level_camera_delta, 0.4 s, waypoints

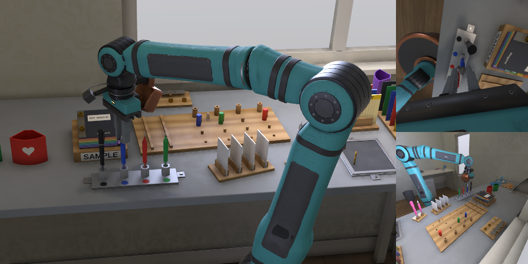R -165 910 1454, 1 100 -2, -61 2 79, 20. Camera 1047, 2 52 85, 100 -3 0

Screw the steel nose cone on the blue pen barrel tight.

R500500500499385502500
